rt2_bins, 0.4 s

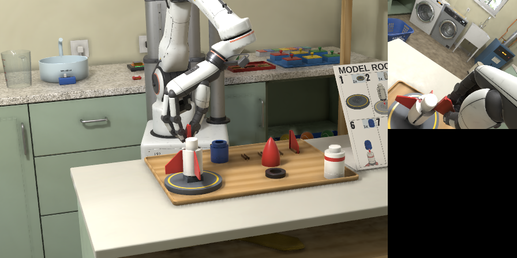R 604 59 129, 3 -6 -100, 23 -97 7, 0, tips 21 57 176, 34 76 178, 8 77 177, -15 61 79, -31 59 72. Base. Camera 2207 110 602, -96 -2 -28, -1 100 -3

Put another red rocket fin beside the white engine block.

0 128 129 124 128 128 128 255 128 128 128 128 128 128 128 128 128 128 128 128 128 128 128 128 128 128
